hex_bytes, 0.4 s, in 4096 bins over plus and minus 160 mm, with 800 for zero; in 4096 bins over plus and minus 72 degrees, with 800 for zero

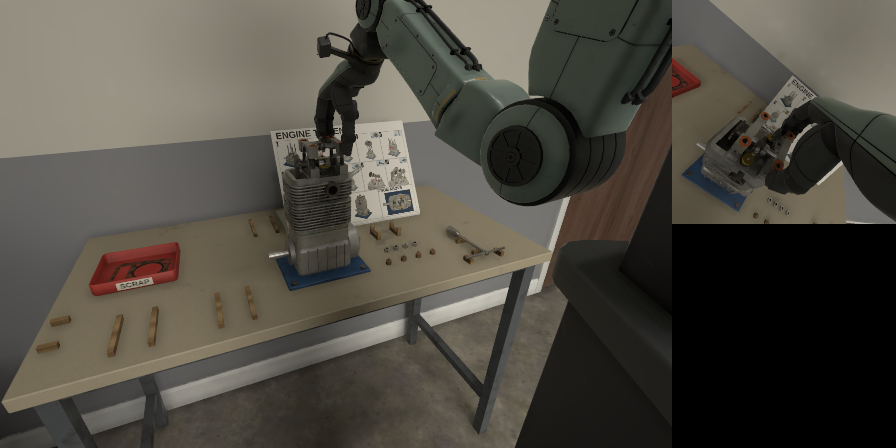R 0 165 713, -1 100 -1, -43 1 90, 71, tips 20 12 148, 31 99 150, 9 104 150, -14 52 67. Base. Camera 1218, -1 45 90, 100 1 0

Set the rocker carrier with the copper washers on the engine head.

7FE800859800800800848800800800800800800800800800800800800800800800
